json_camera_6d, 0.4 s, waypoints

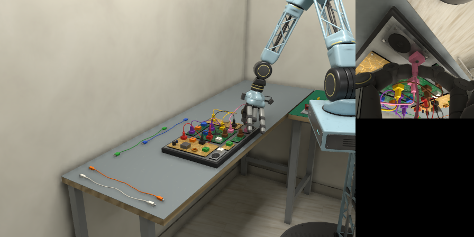R 336 32 1782, -23 94 25, 17 29 -94, 4, tips 0 -15 157, 30 126 156, 0 13 159, -30 120 162. Base. Camera 739, -3 -93 -36
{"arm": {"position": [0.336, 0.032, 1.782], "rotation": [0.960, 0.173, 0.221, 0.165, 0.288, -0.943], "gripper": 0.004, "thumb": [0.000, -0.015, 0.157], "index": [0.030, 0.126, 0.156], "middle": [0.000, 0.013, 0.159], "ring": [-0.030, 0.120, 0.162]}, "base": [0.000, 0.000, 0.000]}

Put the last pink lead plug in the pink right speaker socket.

{"arm": {"position": [0.337, 0.032, 1.777], "rotation": [0.960, 0.173, 0.221, 0.165, 0.288, -0.943], "gripper": 0.000, "thumb": [0.000, 0.006, 0.142], "index": [0.030, 0.126, 0.155], "middle": [0.000, -0.020, 0.134], "ring": [-0.030, 0.120, 0.162]}, "base": [0.000, 0.000, 0.000]}
